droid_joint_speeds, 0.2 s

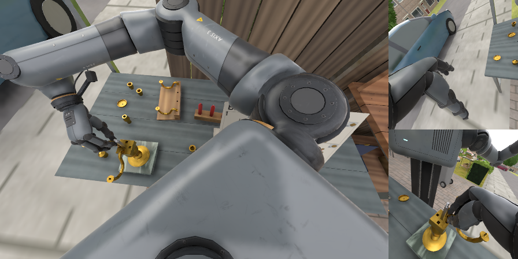R joints 90 25 -79 82 143 -91 -72, 384 77 197, -30 -21 -93, -85 49 17, 2, tips 17 38 123, 24 57 125, 6 56 124, -14 43 56. L joints -33 72 75 125 95 -97 13, 346 498 409, 0 0 -100, -100 0 0, 96, tips 17 13 122, 29 -106 123, 6 -107 125, -18 -107 121. Torso joints 599. Base. Head -39 64. Camera 98 -38 593, 34 -27 -90, -63 -78 0

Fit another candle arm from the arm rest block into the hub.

[-0.03, -0.02, -0.01, -0.02, -0.03, 0.01, -0.02, 1.00, 0.000, 0.000, 0.000, 0.000, 0.000, 0.000, 0.000, 0.000, 0.000, 0.000, 0.000, 0.000, 0.00, 0.00, 0.00, 0.00, 0.00, 0.00, 0.00, 0.00, 0.000, 0.000, 0.000, 0.000, 0.000, 0.000, 0.000, 0.000, 0.000, 0.000, 0.000, 0.000, 0.000, 0.000, 0.000, 0.00, 0.00, 0.00]
